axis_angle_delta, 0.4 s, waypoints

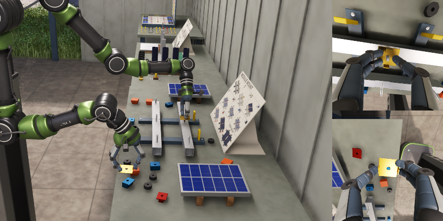R 465 -198 143, 0 0 -100, -97 -23 0, 40, tips 0 -29 146, 12 25 146, -12 31 147. L 644 364 100, 1 0 -100, 20 -98 0, 20, tips 0 19 145, 12 -18 146, -12 -17 146. Base. Camera 676 -1263 845, -7 91 -41, 99 10 5

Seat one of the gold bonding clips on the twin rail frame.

right position: 0.1 0.1 0.0; rotation: -0.14 0.40 0.90 0.6; gripper: 2.3; thumb: 0.0 0.6 -0.1; index: 0.0 -0.3 -0.1; middle: 0.0 -0.8 -0.2
left position: -0.1 0.0 -2.8; rotation: -0.06 0.82 0.57 0.4; gripper: 0.6; thumb: 0.0 -0.8 -0.2; index: 0.0 0.6 -0.1; middle: 0.0 0.5 -0.1
